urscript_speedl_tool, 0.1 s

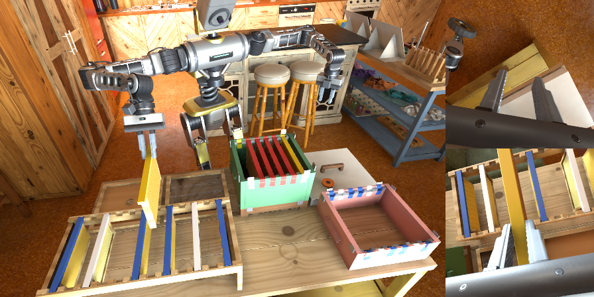R -240 464 573, 7 84 -54, -99 0 -13, 18. L 479 580 1103, 1 100 1, 78 0 -62, 36. Base. Camera 821, -2 62 79, 100 4 0

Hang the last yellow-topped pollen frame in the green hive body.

speedl(in_tool([-0.085, -0.204, -0.081, 0.00, 0.00, 0.00]), a=5) # right
rq_move(255) # right
speedl(in_tool([0.000, 0.000, 0.000, 0.00, 0.00, 0.00]), a=5) # left
rq_move(172) # left
set_base([0.000, 0.000, 0.00])
